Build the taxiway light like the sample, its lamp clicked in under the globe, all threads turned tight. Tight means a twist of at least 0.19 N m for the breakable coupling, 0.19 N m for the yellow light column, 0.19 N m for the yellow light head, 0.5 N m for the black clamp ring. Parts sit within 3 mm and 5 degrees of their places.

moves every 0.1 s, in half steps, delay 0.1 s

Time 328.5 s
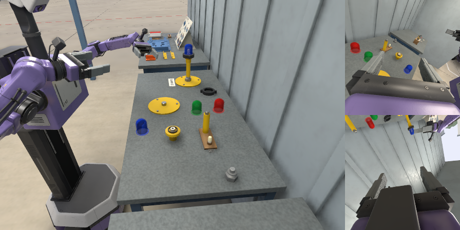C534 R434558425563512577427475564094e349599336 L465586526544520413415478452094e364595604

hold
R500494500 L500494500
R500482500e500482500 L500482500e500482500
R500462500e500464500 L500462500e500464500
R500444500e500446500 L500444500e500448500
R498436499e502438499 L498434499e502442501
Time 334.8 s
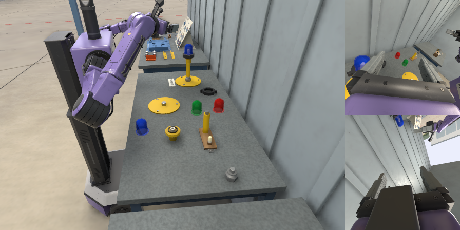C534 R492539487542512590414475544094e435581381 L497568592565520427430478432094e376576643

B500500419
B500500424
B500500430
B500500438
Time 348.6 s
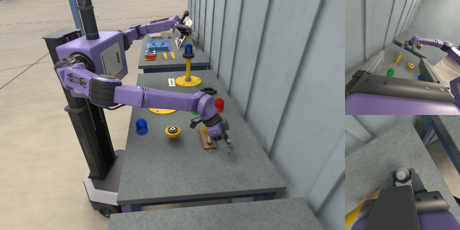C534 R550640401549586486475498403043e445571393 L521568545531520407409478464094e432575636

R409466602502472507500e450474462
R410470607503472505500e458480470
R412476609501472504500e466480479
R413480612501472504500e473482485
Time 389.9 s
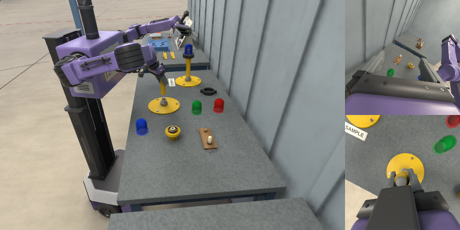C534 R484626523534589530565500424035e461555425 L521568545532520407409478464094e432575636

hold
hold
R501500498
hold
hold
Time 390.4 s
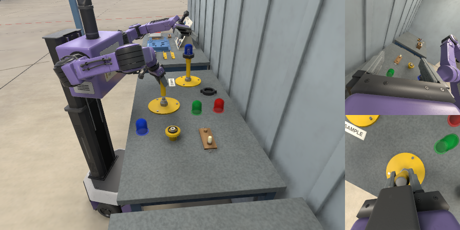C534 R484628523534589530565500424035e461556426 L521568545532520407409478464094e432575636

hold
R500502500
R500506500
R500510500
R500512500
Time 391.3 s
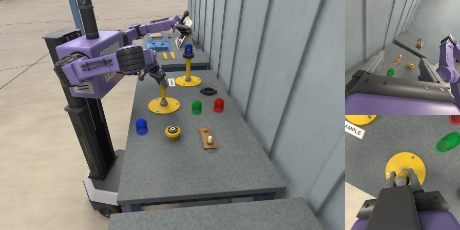C534 R484631523534589530565500424035e462557426 L521568545532520407409478464094e432575636

R500512500
R500512500
R500514500e503514497
R500510500
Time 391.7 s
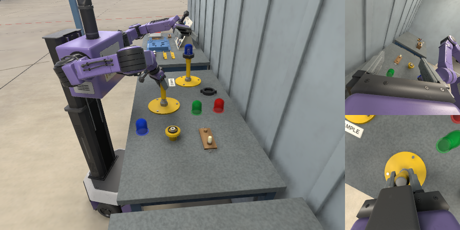C534 R484633523534589530565500424035e462558426 L521568545532520407409478464094e432575636

hold
R500500500
hold
hold
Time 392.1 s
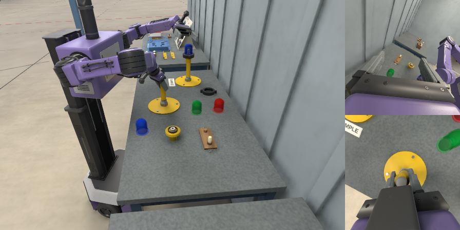C534 R484635523534589530565500424034e462560426 L521568544532520407409478464094e432575636

hold
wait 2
R500500500500500500510
hold
hold
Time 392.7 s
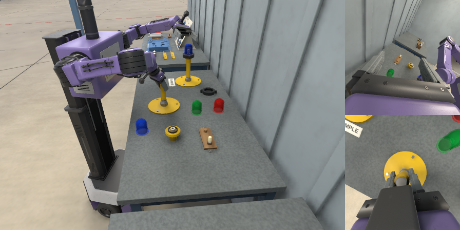C534 R484635523534589530565500424045e462560426 L521568545532520407409478464094e432575636

R499500498494500507500
R497500497485500517500
R497498497477500525500
R495498497474500528500
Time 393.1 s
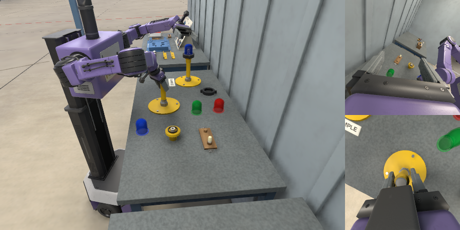C534 R483635522531591527565500424044e462559427 L521568545532520407409478464094e432575636

R495498497474500528500
R495498495474500528500
R495498495474500528500
R495496495474498528500e505506545
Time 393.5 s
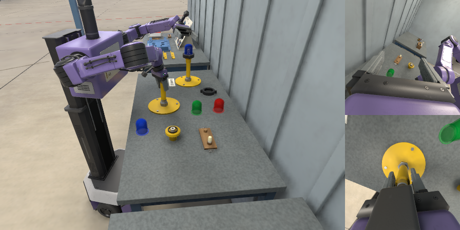C534 R483634522514598512565500424044e463557435 L521568545532520407409478464094e432575636

R495498497480466520500
R496498499487422511500e509536513
R498500499495388503500
R500500500498374499500e509552490
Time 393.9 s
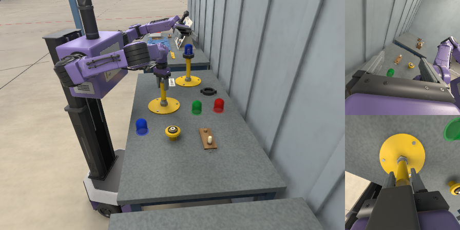C534 R482634521501600500578500437044e464559441 L521568545532520407409478464094e432575636

R501500498500372500500
R501500498500370500500e506554491
R500500500500370500500e504550493
R500500500500370500500e503554495
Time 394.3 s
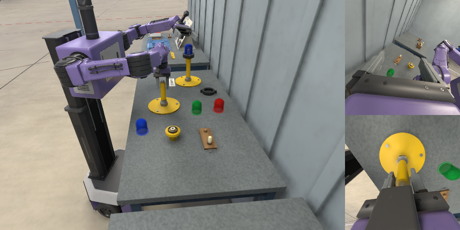C534 R482634521500600500600500509044e466568439 L521568545532520407409478464094e432575636

R500500500501372498500
R500500500501372498500e500552500
R500502500500372500500
R500500500498370499500e497552503
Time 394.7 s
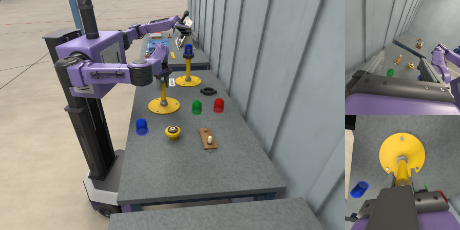C534 R482634521500600500565499576044e466576438 L521568545532520407409478464094e432575636

R500500500498370499500
R500500500500370500500e495550505
R500500500500370500500
R500500500500370500500e492548506
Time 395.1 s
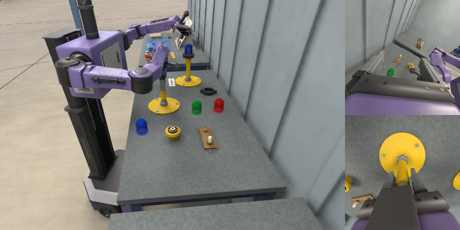C534 R482634521500600500492500600044e465585439 L521568545532520407409478464094e432575636

R498500499500372500500
R498500499500372500500e489550510
R500500500500372500500
R500500500500370500500e486550513
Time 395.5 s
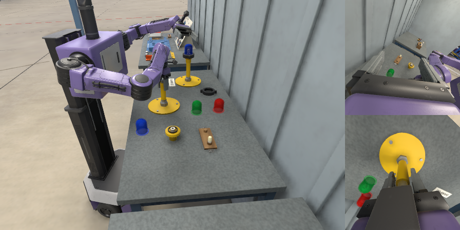C534 R482634521500600500425500566044e464593440 L521568545532520407409478464094e432575636

R500500500500370500500
R500500500500374500500e484546514
R500500500501406498500
R500500500501448498500
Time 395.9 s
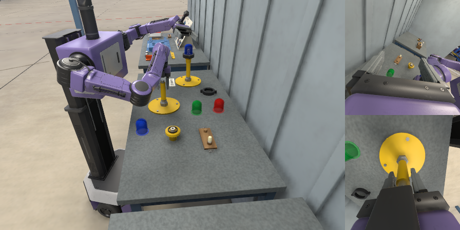C534 R482634521500600500400500494044e462601442 L521568545532520407409478464094e432575636

hold
R500500500500498500460
R500500500500500500460
R498500499500500500463
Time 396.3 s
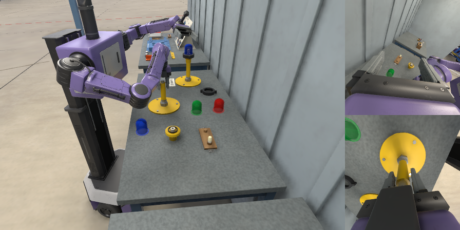C534 R482634521501600501404501471037e461603443 L521568545532520407409478464094e432575636

hold
hold
hold
R500500500500544500500
R500500500500588500500e511470490
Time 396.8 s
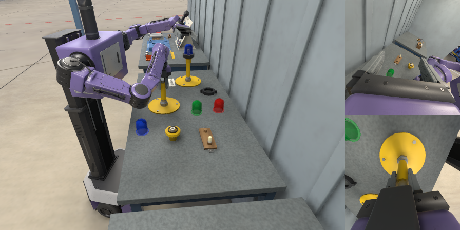C534 R482634521501600501404501471030e461603443 L521568545532520407409478464094e432575636

R500500500500624500500
R500500500500630500500e513458489
R500500500500632500500
R500500500500630500500e511458490
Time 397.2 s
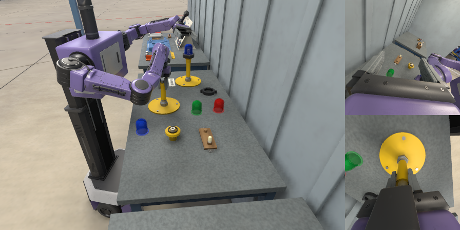C534 R482634521501600501405500531030e463597441 L521568545532520407409478464094e432575636

R500500500500632500500
R500500500500632500500e508456492
R500500500500632500500
R500500500500630500500e506456493
